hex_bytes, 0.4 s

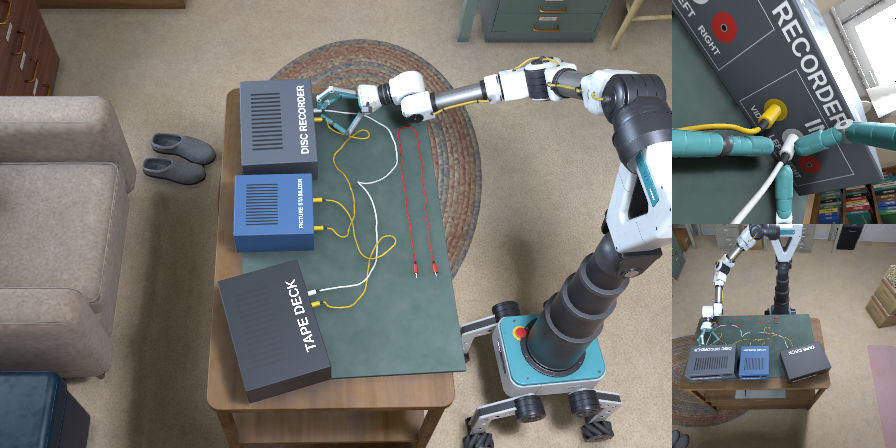R -28 1746 1385, -94 34 -5, -22 -47 85, 20, tips 0 -17 168, 14 8 168, -14 8 168. Base. Camera 1785, 2 86 50, 100 -2 0

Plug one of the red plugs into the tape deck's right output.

9218395E39016C47BADED80080080080C8027FE80E7FF7FE800800800
